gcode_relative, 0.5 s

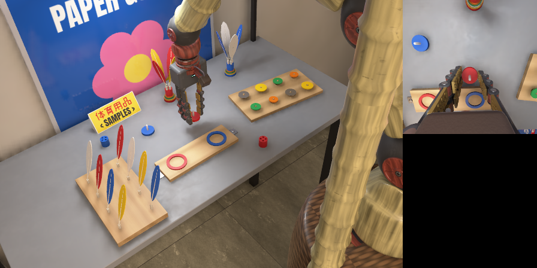R 625 204 60, 1 0 -100, 29 -96 0, 35. Base. Camera -275 441 873, 69 -20 -70, -34 -94 -7

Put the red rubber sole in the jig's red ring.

G91 G1 X-83.0 Y70.4 Z14.8 A-0.2 B0.2 C0.0 S34.2
